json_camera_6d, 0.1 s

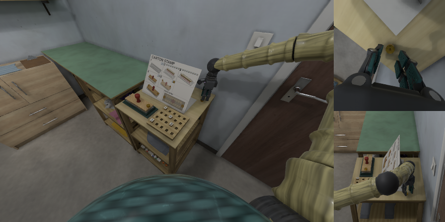R 286 -109 832, 0 70 72, 19 -70 69, 42. Head -5 46. Camera 565, 0 -70 -71
{"arm": {"position": [0.286, -0.109, 0.832], "rotation": [-0.982, -0.136, 0.129, 0.187, -0.703, 0.686], "gripper": 0.042}, "head": [-0.083, 0.795]}

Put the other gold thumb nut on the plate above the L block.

{"arm": {"position": [0.286, -0.105, 0.835], "rotation": [-0.982, -0.136, 0.129, 0.187, -0.703, 0.686], "gripper": 0.042}, "head": [-0.083, 0.795]}
